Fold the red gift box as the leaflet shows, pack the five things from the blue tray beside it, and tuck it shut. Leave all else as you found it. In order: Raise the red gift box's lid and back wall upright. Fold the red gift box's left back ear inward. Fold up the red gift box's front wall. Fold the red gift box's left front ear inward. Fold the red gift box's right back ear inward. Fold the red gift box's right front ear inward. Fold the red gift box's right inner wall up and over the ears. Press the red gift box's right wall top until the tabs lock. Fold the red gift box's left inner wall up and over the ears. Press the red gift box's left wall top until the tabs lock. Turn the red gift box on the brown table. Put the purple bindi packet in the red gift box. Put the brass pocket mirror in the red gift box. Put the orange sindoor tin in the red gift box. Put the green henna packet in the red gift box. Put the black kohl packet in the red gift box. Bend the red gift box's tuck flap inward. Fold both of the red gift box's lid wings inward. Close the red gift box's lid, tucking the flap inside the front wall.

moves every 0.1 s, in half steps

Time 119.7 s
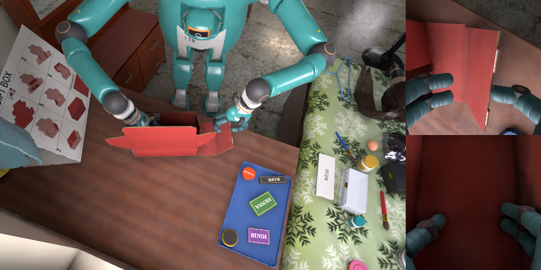C560 R471692358547588499509494401071t500455644i512543646m488543645e399631417 L536687365473596498596527506040t500527626i512470631m488470631e611631408

L544538502500502496500t500496502
R500526509 L532552498502500487500t500500502
L521560499502500483500t500505502
L507538499501500489500t500506502
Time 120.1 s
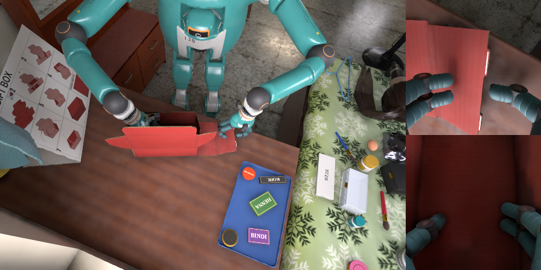C560 R471692358547588500509494401071t500455644i512543646m488543645e399631417 L542698365482598500598518506041t500528629i512470631m488470631e613633410

L504512497500500496500t500505501
Rt500499501
hold
L496502498
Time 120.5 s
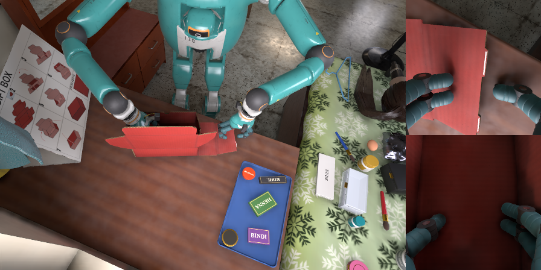C560 R471692358547588500509495401071t500456644i512543646m488543645e399631417 L542698365482598499598518506044t500531630i512470631m488470631e612634410

Rt500499500 L488504496499500497500
L480506494
L473502495
L471498496502500501500
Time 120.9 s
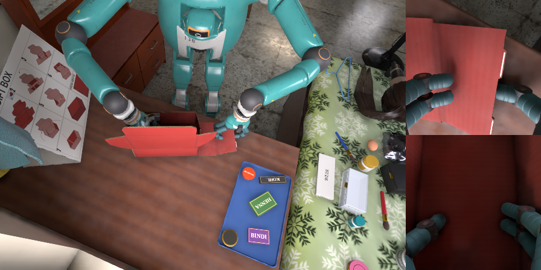C560 R471692358547588500509495401071t500455644i512543646m488543645e399631417 L538699365484599499598516506045t500531630i512470631m488470631e609634408

L464498495
L460496495500500496500
Rt500500501 L457490496499500488500
Rt500500501 L457486496502500483500
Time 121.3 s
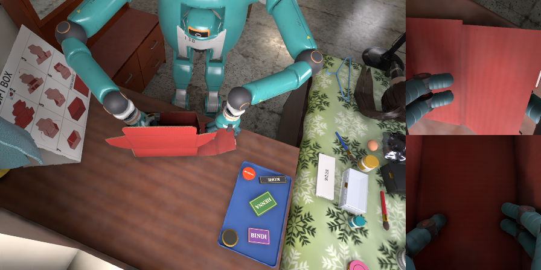C560 R471692358547588500509495401071t500456644i512543646m488543645e399631417 L529697364489599499599511506045t500532630i512470631m488470631e601635404

Rt500500501 L457482496502500483500e439478466
Rt500500499 L457478496502500483500
L459474497503500481500t500500501i500501500m500501500
L458472499502500483500t500496499i500503499m500503499
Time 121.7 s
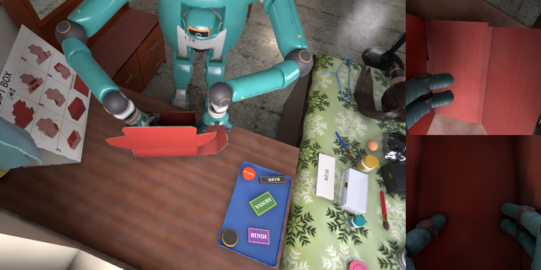C560 R471693358547588499509494401071t500455644i512543646m488543645e399630417 L522691364503600501600497506049t500536631i512470631m488470631e588630397

Rm500498502 L463462497501500489500t500493498i500504499m500504499
Rt500500501 L465452498501500498500
L457444496499500515500t500494498
L448444496498502530500t500499500i500496501m500497501
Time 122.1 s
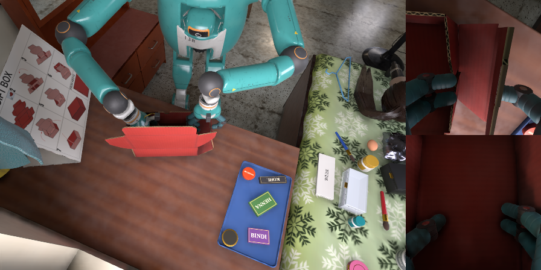C560 R471693358547588499509494401071t500456644i512543646m488543645e399630417 L513680363498600500600502506041t500531629i512473630m488473630e582625394

Rt500500501 L451456495499502533500i500496501m500496501
L454470494500500527500
L454474494499500524500
L451478495498500526500
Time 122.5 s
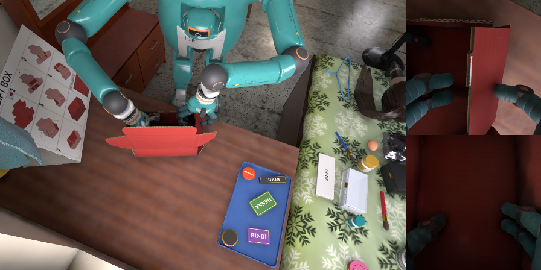C560 R471692358547588500509495401070t500456644i512543646m488543645e399630417 L502673363478597499597522505046t500532630i512470631m488470631e582626395

L442492495498500526500
L440504494498500521500t500499499
L462506494
Rt500501500 L499500497500500504500t500498500
